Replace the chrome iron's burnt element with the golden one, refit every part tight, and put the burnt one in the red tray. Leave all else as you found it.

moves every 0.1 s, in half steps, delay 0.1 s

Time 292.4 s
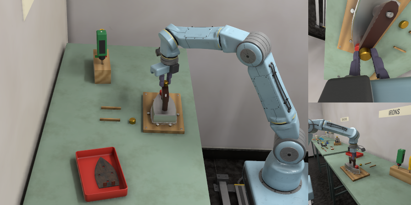C534 R532760665500600499419499441024e600695621

R504500498501520498500e472512453
hold
hold
hold
R503500500501500498510
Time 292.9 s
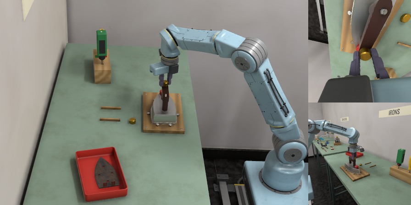C534 R532760665499600499414499449024e596696615

R503500500501500498507
hold
hold
R499502502500490500500e495502496
R498500506500464500500e491504496
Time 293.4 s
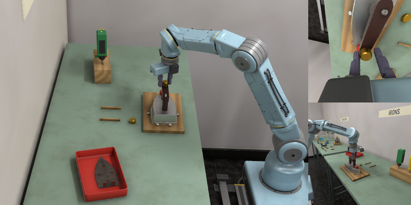C534 R533760665500600500415500447031e596696614

R496500509500436500500
R493500507500412500500
R490500507498400499500
R487500505498394499500
R486502502500390500500
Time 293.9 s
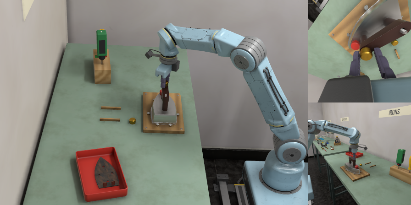C534 R530760667500600500481500402031e596697619

R487500498500390500500
R487498498498390499500
R488500496498390499500
R489500492500390500500
R491500489500390500500
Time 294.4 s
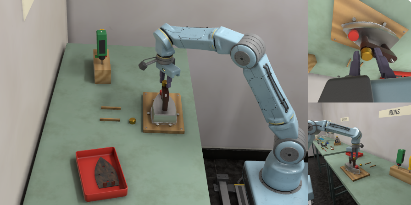C534 R527760665500600500576500435031e597697624

R494500488498388499500
R497500488498390499500
R499500484500392500500
R503502485500390500500
R505500486498390499500
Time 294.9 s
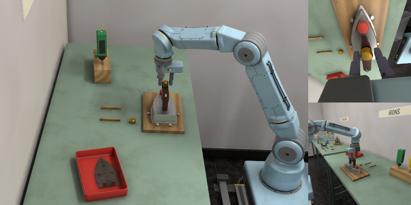C534 R526760662500600500597500523031e599697627

R507500490498390499500
R510500490500392500500
R510500493500396500500
R512500494500396500500
R513500499500394500500e520496520
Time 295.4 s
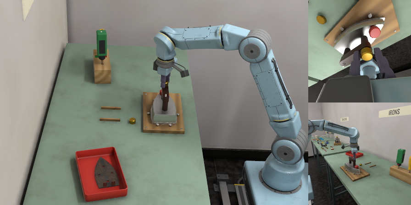C534 R529760660500600500531500595031e603695630

R514498501500396500500
R512500504498398499500
R512500504498400499500
R510500507500400500500
R509500509500400500500
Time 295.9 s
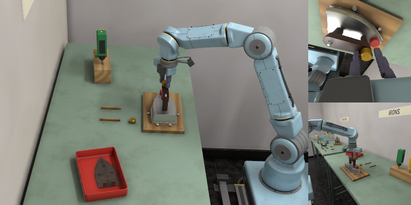C534 R532760660500600500431500573031e608694635

R507502510500400500500
R506502512498400499500
R503500512498406499500
R499500512500410500500e508506530
R497498510500412500500
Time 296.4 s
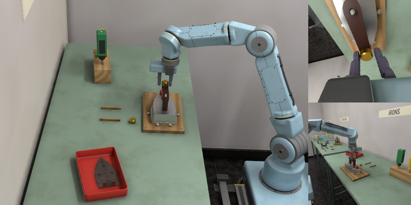C534 R534760663500600500401500490031e611695641

R496500512498406499500
R496502509498408499500
R495500506499436502500
R494500501500464500500e504510525
R496502499500476500500e508520547
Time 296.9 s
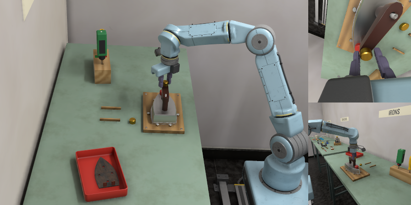C534 R532760665500600500429500430031e611697647

R497502500500478500500e511528564
R496502499498478499500e508540577
R496500499500480500469e506546578
R496500499499488502500
hold
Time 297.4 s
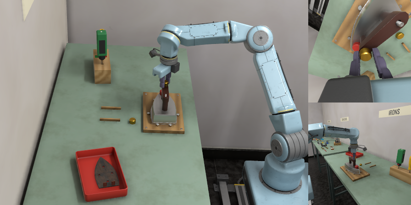C534 R532760666500600500442500418025e613705663

R498500499500500500500
hold
hold
R498500499500508500500
R501500496500532500500e501498498
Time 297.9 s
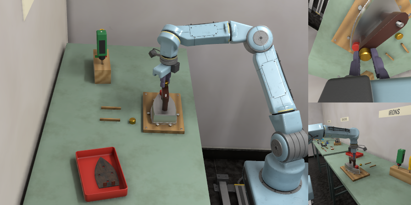C534 R532760666500600500442500418024e613706664

R502500494500560500500
R504500491500584500500e502478467
R504500491502596501500e500472458
R503500490502602501500
R501500488500602500500
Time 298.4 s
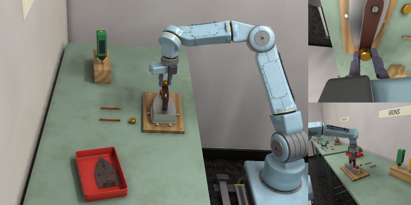C534 R533760664500600500401500483024e614701657

R498500489500600500500
R495500489502600501500
R495500489502600501500e494492478
R493500490502602501500
R491500491500600500500
